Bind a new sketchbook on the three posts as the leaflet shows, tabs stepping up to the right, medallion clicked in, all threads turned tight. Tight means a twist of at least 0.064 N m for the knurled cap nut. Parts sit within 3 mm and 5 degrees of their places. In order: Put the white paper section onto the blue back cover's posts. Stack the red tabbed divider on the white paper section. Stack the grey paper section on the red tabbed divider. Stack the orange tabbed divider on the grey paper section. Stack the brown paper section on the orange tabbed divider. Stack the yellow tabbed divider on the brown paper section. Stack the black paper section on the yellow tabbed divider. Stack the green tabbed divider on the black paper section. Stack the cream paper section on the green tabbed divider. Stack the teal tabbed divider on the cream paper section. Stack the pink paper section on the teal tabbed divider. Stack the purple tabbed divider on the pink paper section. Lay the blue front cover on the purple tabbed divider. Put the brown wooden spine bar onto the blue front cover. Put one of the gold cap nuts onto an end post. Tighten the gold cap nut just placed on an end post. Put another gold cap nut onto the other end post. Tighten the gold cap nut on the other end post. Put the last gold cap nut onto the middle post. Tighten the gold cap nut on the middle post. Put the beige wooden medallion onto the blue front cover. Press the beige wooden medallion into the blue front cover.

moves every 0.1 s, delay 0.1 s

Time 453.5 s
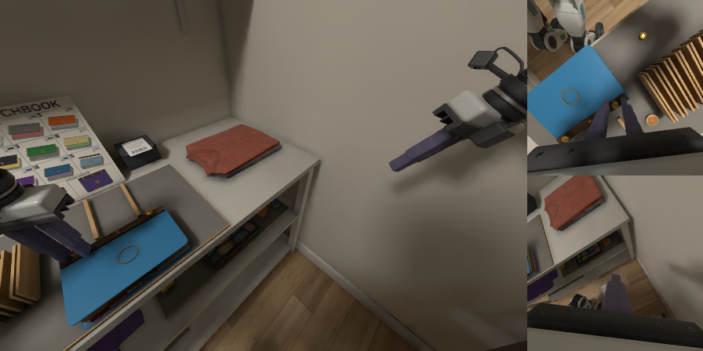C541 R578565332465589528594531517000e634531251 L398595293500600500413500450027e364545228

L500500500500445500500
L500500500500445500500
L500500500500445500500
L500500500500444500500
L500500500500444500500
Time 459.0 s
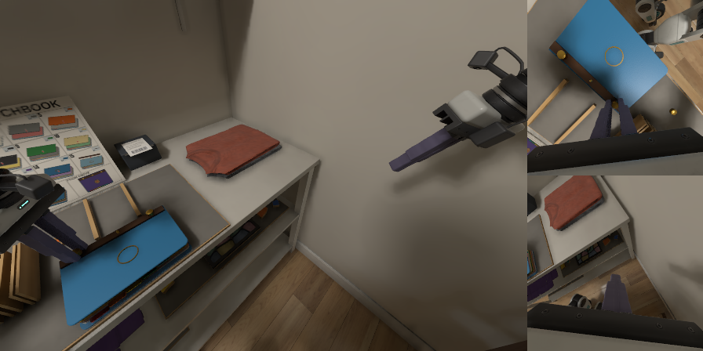C541 R578565332465589528594531517000e634531251 L398595293500600500494500400016e364545229

L500500500500555500500
L500500500500555500500
L500500500500555500500
L500500500500555500500
L500500500500555500500
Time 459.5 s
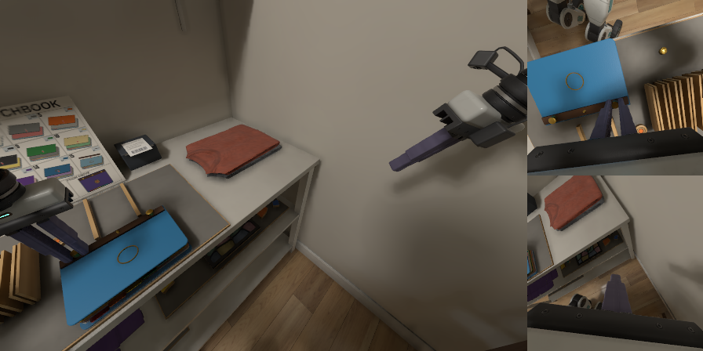C541 R578565332465589528594531517000e634531251 L398595293500600500411500455016e364545229

L500500500500556500500
L500500500500552500500
L500500500500532500500
L500500500500511500500
hold
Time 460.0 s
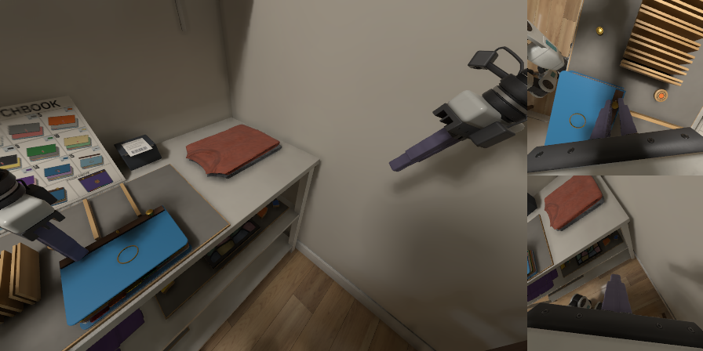C541 R577565332465589528594531517000e634531251 L398595293500600500406500533016e364545228

hold
L500500500500500500512
hold
hold
hold
L500500500500487500500
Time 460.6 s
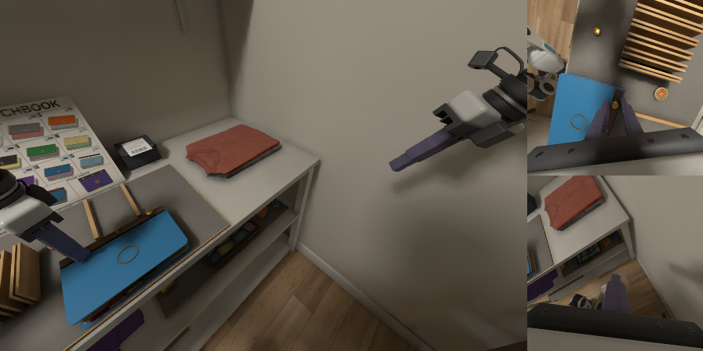C541 R578565332465589528594531517000e634531251 L398595293500600500406500534028e364545228

L500500500500465500500
L500500500500450500500
L500500500500446500500
L500500500500445500500
L500500500500445500500
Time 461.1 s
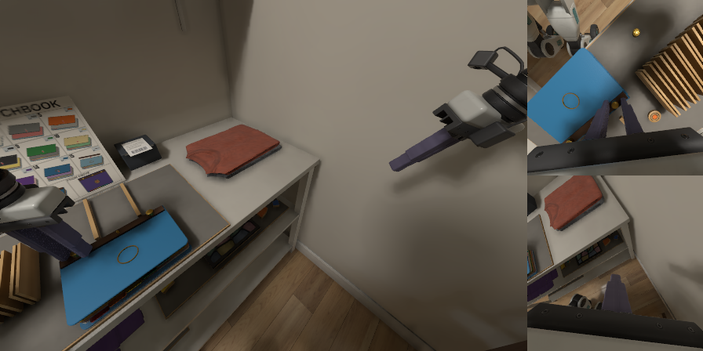C541 R578565332465589528594531517000e634531251 L398595293500600500409500460028e364545229

L500500500500445500500
L500500500500445500500
L500500500500445500500
L500500500500445500500
L500500500500445500500
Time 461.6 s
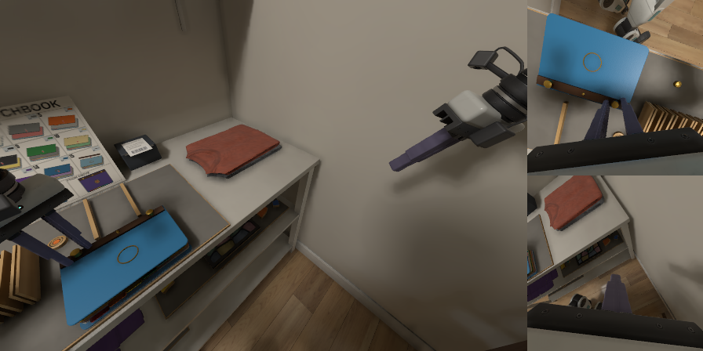C541 R578565332465589528594531517000e634531251 L398595293500600500489500401028e364546228

L500500500500445500500e499496498
L500500500500445500500
L500500500500445500500
L500501500500445500500
L500500500500444500500
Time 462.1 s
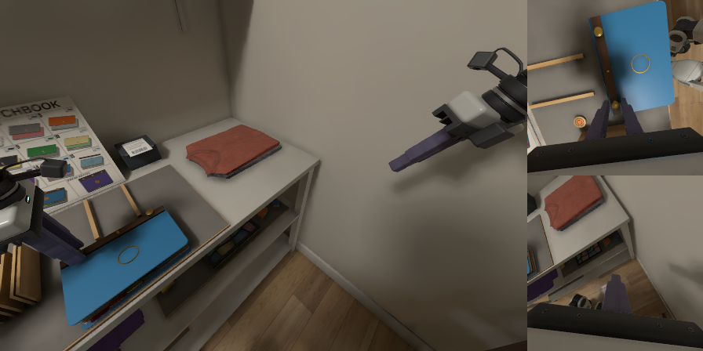C541 R577565332465589528594531517000e634531251 L398596293500600500580500440028e364545228

L500500500500444500500
L500500500500445500500
L500500500500445500500
L500500500500445499500
L500500500500445499500
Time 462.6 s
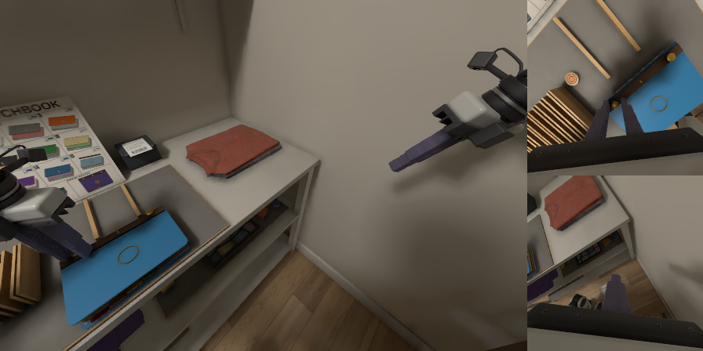C541 R578565332465589528594531517000e634531251 L398595293500600500592500540028e364545228

L500500499500445500500
L501500500500445500500
L500500500500445500500
L500500500500445500500
L500500500500445500500
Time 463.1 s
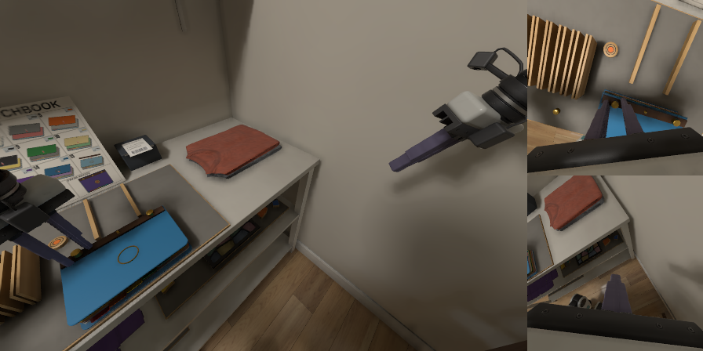C541 R578565332465589528594531517000e634531251 L398596293500600500511500599028e364546229

L500500500500445500500
L500500500501445500500
L500500500501457500500
L500500500500480500500
L500500500500495500500
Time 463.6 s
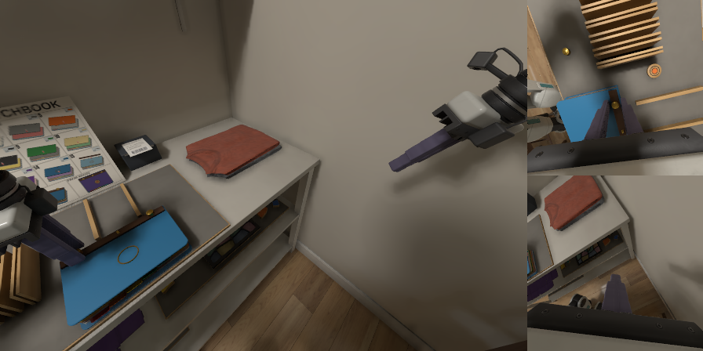C541 R578565332465589528594531517000e634531251 L398595293500600500429500571028e364546228

hold
hold
L500500500500501500473
hold
hold
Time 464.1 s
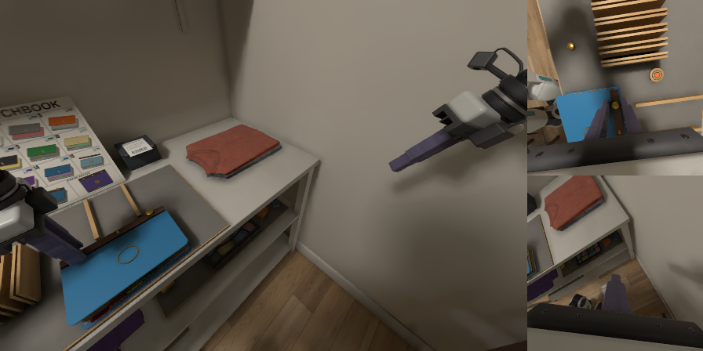C541 R578565332465589528594531517000e634531251 L398595293500600500429500570028e364546228

hold
hold
hold
L500500500500512500500
L500500500500534500500e500496501
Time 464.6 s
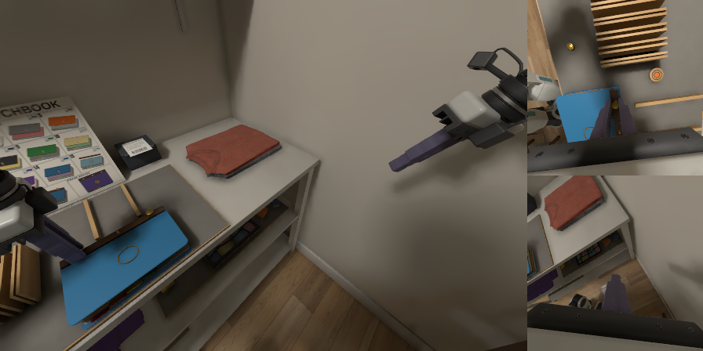C541 R578565332465589528594531517000e634531251 L398595293500600500430500572016e364546228

L500500500500550500500
L500500500500555500500
L500500500499555500500
L500500500499555500500
L500500500500555500500
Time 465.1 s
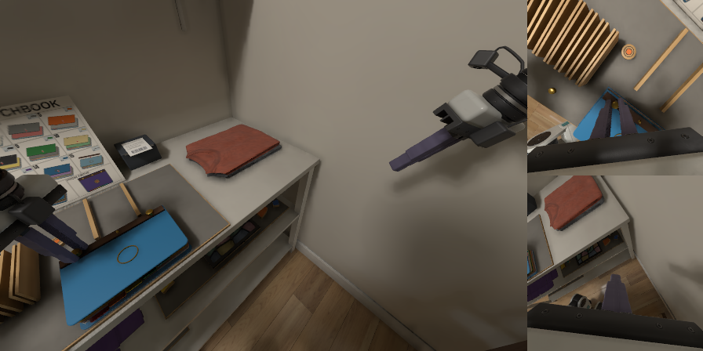C541 R578565332465589528594531517000e634531251 L398595293500600500517500599016e364545228

L500500500500555500500
L500500500500555500500
L500500500500555500500
L500500499500555501500
L500500499500555501500
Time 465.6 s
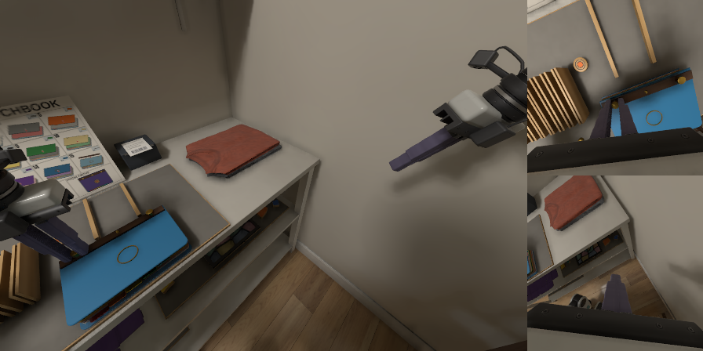C541 R577565332465589528594531517000e634531251 L398595293500600500594500535016e364545228

L500500499500555500500
L500500499499555500500
L500500499500555501500
L500500500500555500500
L500500500500555500500
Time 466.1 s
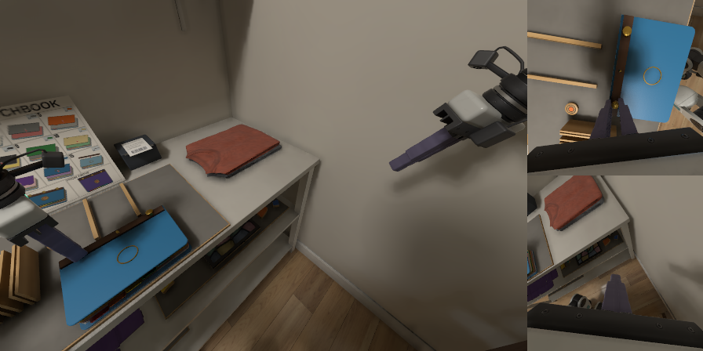C541 R578565332465589528594531517000e634531251 L398595293500600500577500437016e364545228

L500500500500556501500
L500500500500556501500e500497501
L500500500500555500500
L500500500500555500500
L500500500500555500500
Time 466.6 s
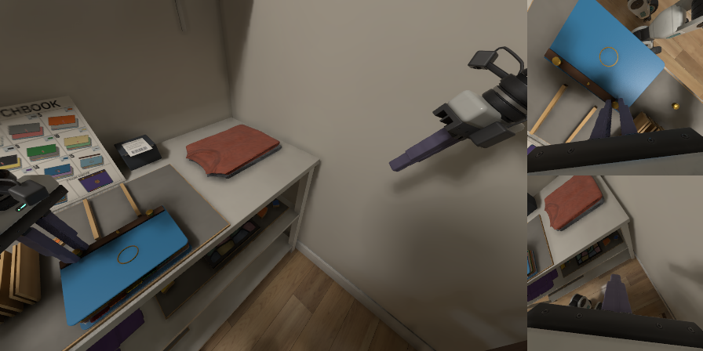C541 R577565332465589528594531517000e634531251 L399595293500600500484500401016e364545229

L500500500500555500500
L500500500500555500500
L500500500500555500500
L500500500500555500500
L500500500500555500500
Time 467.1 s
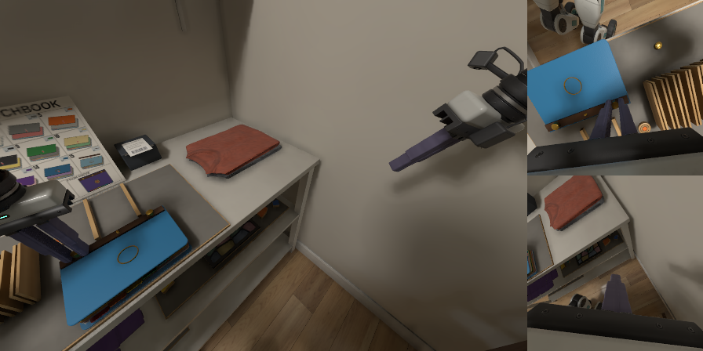C541 R578565332465589528594531517000e634531251 L398595293500600500407500464016e364545228

L500500500500555500500
L500500500500543500500
L500500500500521500500
hold
hold
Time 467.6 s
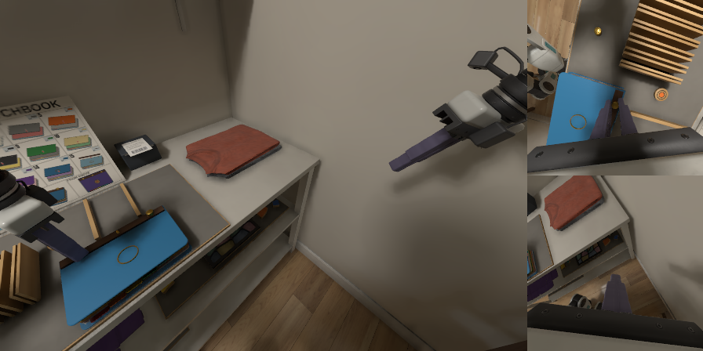C541 R578565332465589528594531517000e634531251 L398595293500600500406500534016e364545228

L500500500500500500511
hold
hold
hold
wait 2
L500500500500496500500
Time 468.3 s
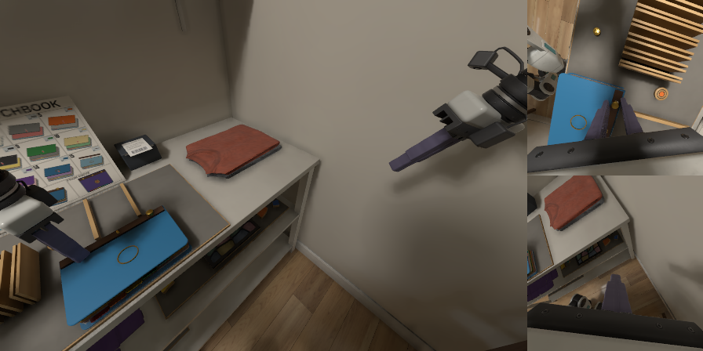C541 R578565332465589528594531517000e634531251 L398595293500600500406500534027e364545228

L500500500500476500500
L500500500500456500500
L500500500500447500500
L500500500500445500500
L500500500500445500500
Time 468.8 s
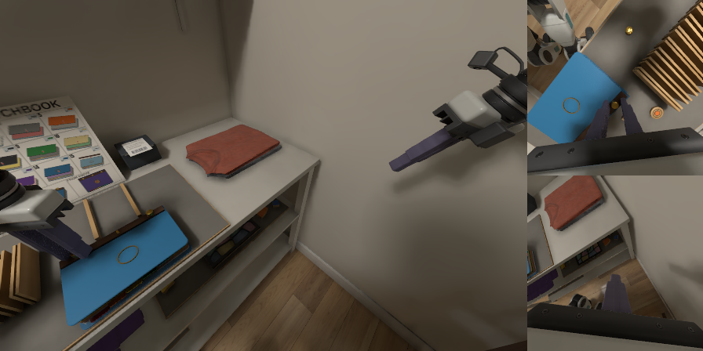C541 R578565332465589528594531517000e634531251 L398595293500600500405500469027e364545228

L500500500500445500500
L500500500500445500500
L500500500500445500500
L500500500500445500500e500496501
L500500500500445500500
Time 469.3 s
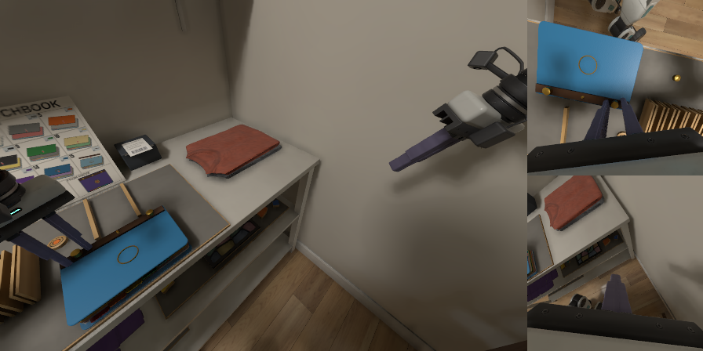C541 R578565332465589528594531517000e634531251 L398596293500600500479500402027e364545228

L500499500500445500500
L500500500500445500500
L500500500500445500500
L500500500500445500500
L500500500500445500500
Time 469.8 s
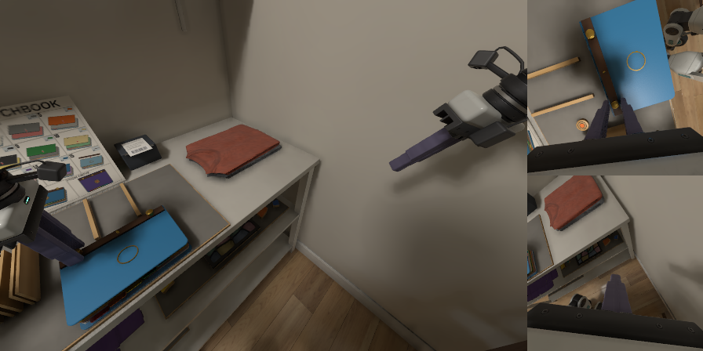C541 R578565332465589528594531517000e634531251 L398595293500600500574500433027e364545228

L500500500500445500500
L500500500500445500500
L500500500500445500500
L500500500500445499500
L500500500500444499500
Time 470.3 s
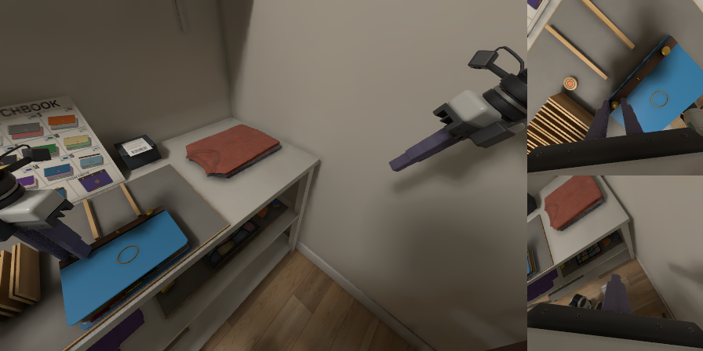C541 R578565332465589528594531517000e634531251 L398595293500600500595500530027e364545228

L500500500500444500500
L500500500500445500500
L500500500500445500500
L500500500500445500500
L501500500500445500500
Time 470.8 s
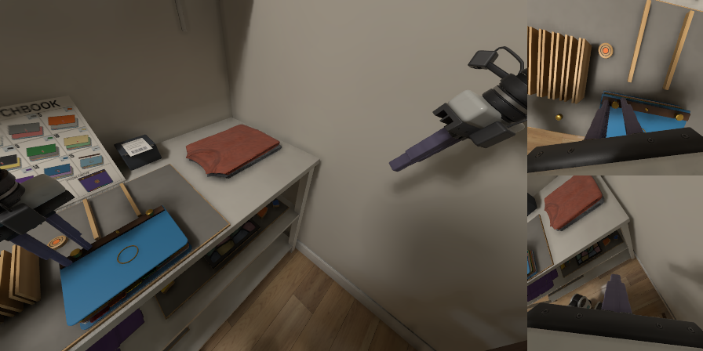C541 R577565332465589528594531517000e634531251 L398595293500600500522500598027e364545229

L500500500500445500500
L500500500500445500500
L500500500501449500500e499496497
L500500500501468500500
L500500500
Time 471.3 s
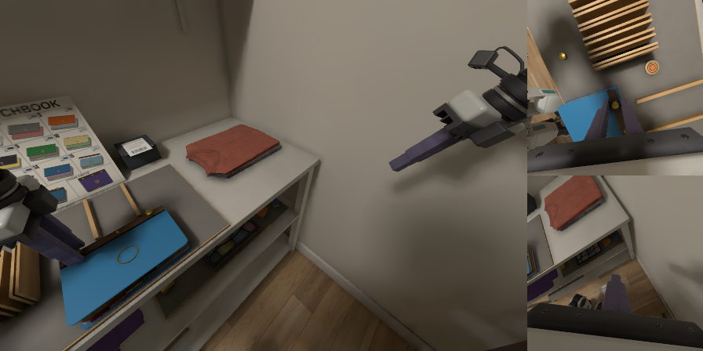C541 R577565332465589528594531517000e634531251 L398595293500600500431500573027e364545228

hold
hold
L500500500500500500473
hold
hold
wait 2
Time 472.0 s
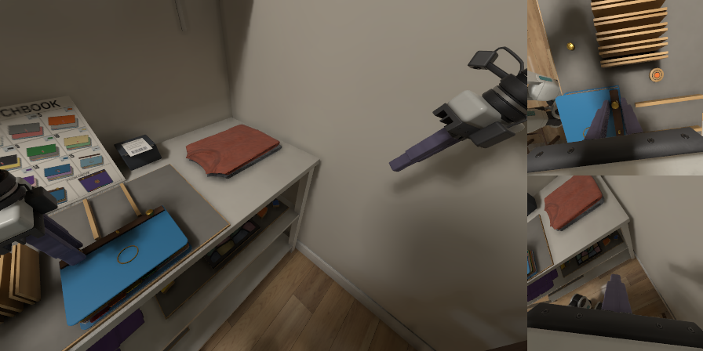C541 R578565332465589528594531517000e634531251 L398595293500600500428500570017e364545228

hold
L500500500500504500500
L500500500500522500500
L500500500500542500500
L500500500500552500500
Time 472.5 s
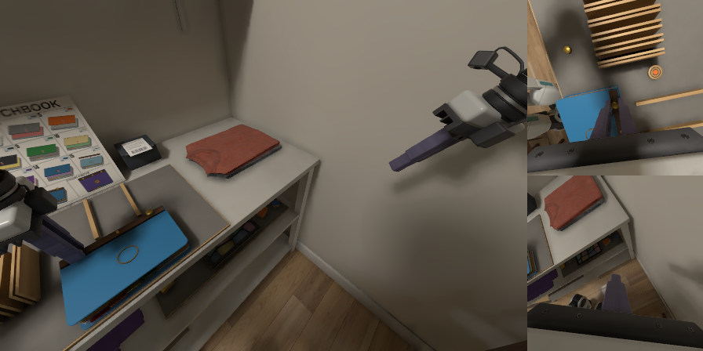C541 R578565332465589528594531517000e634531251 L398595293500600500446500584016e364545228

L500500500499554500500
L500500500499554500500
L500500500500553500500
L500500500500553500500
L500500500500554500500
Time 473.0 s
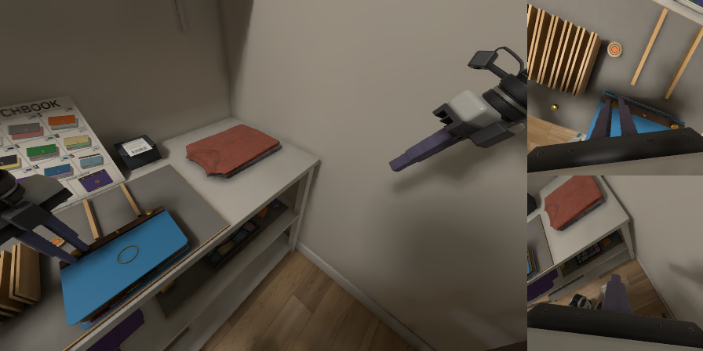C541 R578565332465589528594531517000e634531251 L398595293500600500543500590016e364545228

L500500500500554500500
L500500500500553501500
L500500500500553501500
L500500500500554500500
L500500500500554500500
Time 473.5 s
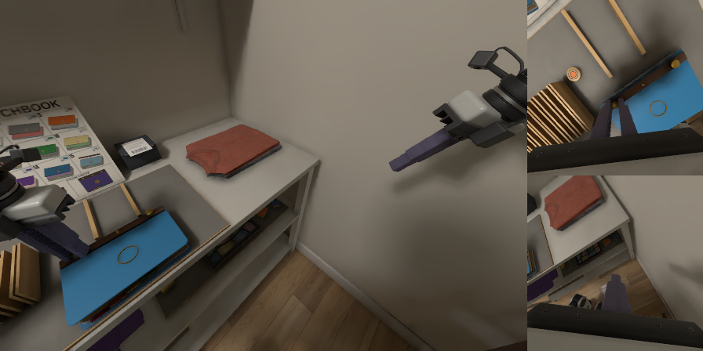C541 R578565332465589528594531517000e634531251 L398595293500600500599500511016e364545228

L500500500500553501500e500498501
L500500500500553501500
L500500500500554500500
L500500500500554500500
L500500500500554500500
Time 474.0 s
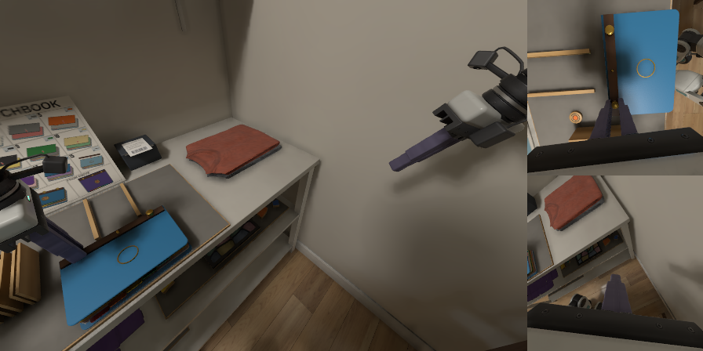C541 R577565332465589528594531517000e634531251 L398595293500600500562500421016e364545228

L500500500500554500500
L500500500500554500500
L500500500500554500500
L500500500500554500500
L500500500501555500500
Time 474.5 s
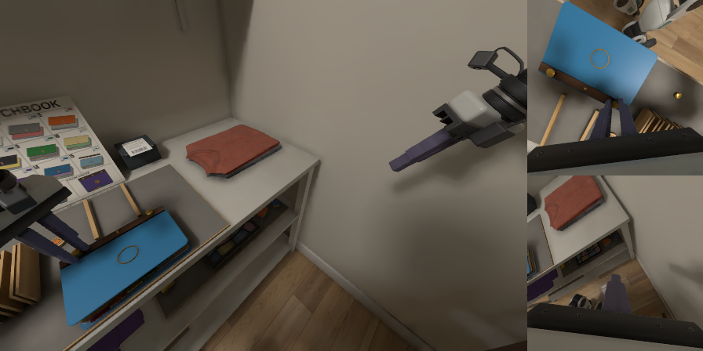C541 R578565332465589528594531517000e634531251 L398595293500600500467500406017e364546229

L500500500500551500500
L500500500500531500500
L500500500500511500500
hold
L500500500500501500500
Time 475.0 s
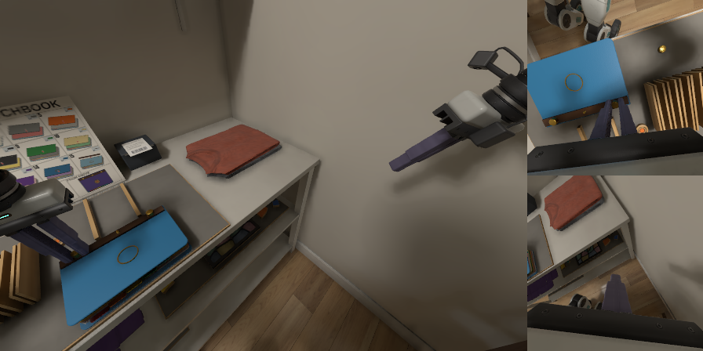C541 R578565332465589528594531517000e634531251 L398595293500600500420500440016e364546228

hold
L500500500500501500511
hold
hold
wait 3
L500495500
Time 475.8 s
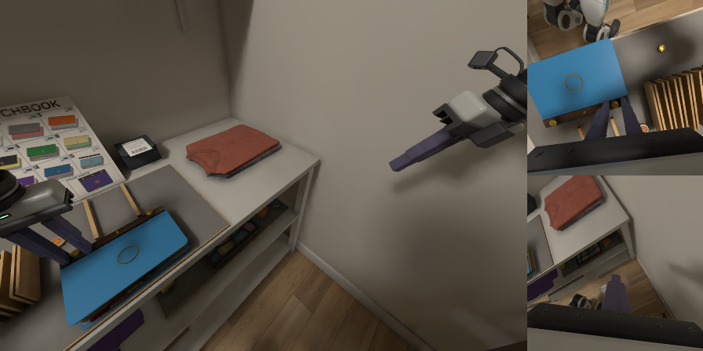C541 R578565332465589528594531517000e634531251 L398595293500600500420500441027e364546228

L500488500
L500483500
L500483502501499500508
L500490512506495501500
L501499524511492502500e501499504
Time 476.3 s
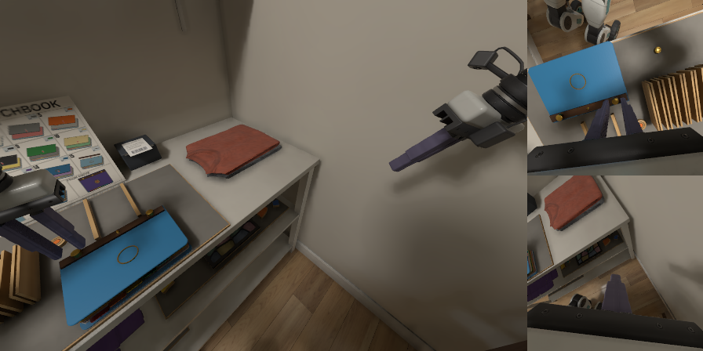C541 R578565332465589528594531517000e634531251 L398589294500600502420501439027e364545230

L504506535512489504500e503506514
L507508543512487504500
L512509548512485503500
L515510549511484501500
L519509547510484500500
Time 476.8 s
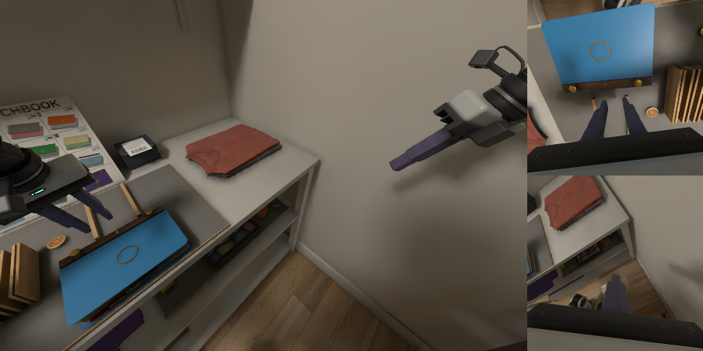C541 R578565332465589528594531517000e634531251 L402592315491597522437512423035e369553245

L522508544509483498500
L523505538508483496500
L523502531508484494500
L522499522507484492500
L519497513505484491500
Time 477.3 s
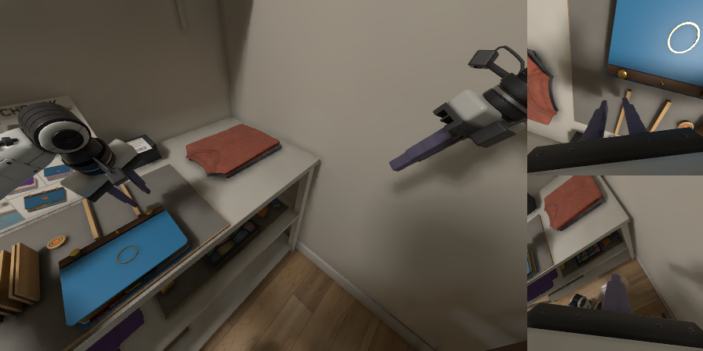C541 R578565332465589528594531517000e634531251 L414595336489594533465527411035e379560260

L514494502504485490500
L509492492504486489500
L503490482503486488500
L498489473501485488500
L492490464499485488500
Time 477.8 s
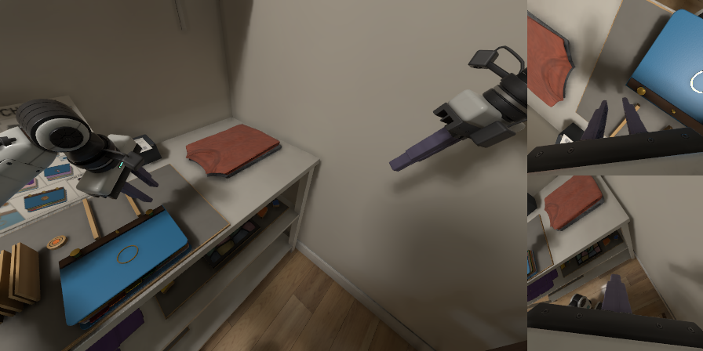C541 R577565332465589528594531517000e634531251 L419590333498593537498537407035e376561255

L487491458497486489500
L482492454494485490500
L478494451492485491500
L474498450490485493500
L471500452489486495500
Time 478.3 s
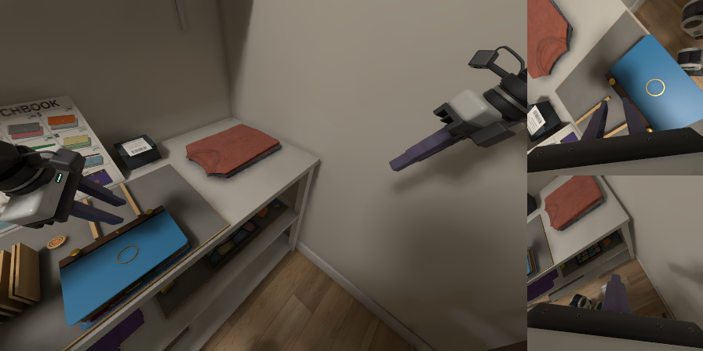C541 R578565332465589528593531517000e634531251 L410586309506595530531527409035e364549230

L472502458487487498500
L474503465485488501500
L478505474483490502500
L483505483484492503500
L491503491490495503500
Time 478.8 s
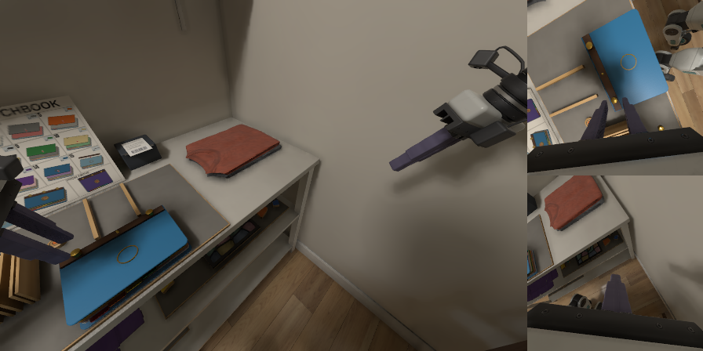C541 R578565332465589528594531517000e634531251 L397588290502600506552504415035e363542222

hold
hold
hold
B499500501
B490500510
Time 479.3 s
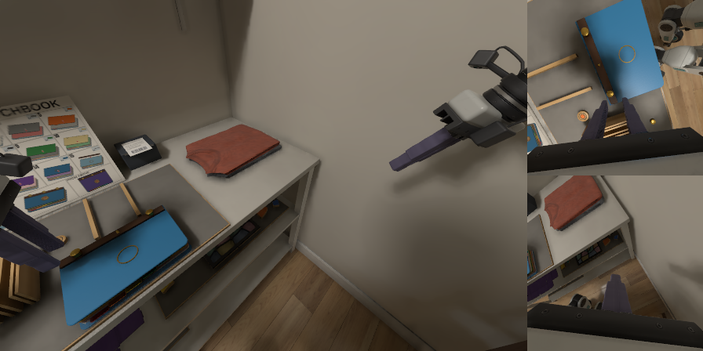C541 R578565332465589528594531517000e634531251 L396588288500600500554500416035e363545224

B475499524
R499499498 L499499498 B461499536
R499498498 B456499541
B461499537
B474499525
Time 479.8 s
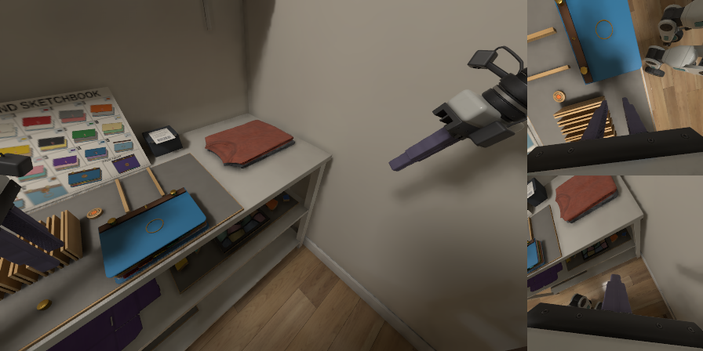C541 R577565332465589528594531517000e634531251 L395588288500600500554500416035e363544221

hold
R501502501 L501501502
hold
hold
R500499499
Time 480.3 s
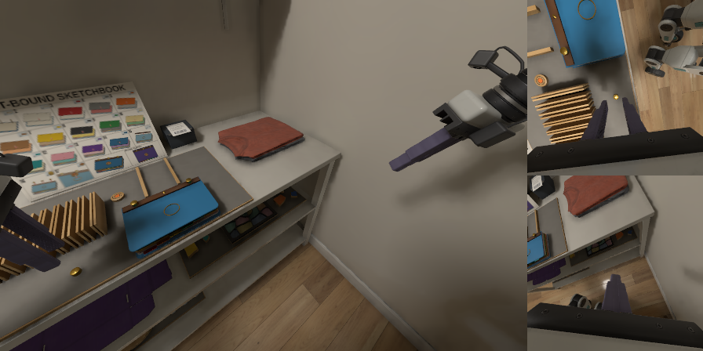C541 R577565332465589528594531517000e634531251 L396588288500600500554500416035e363545224

hold
hold
hold
L499512499
L499525498
L499529498
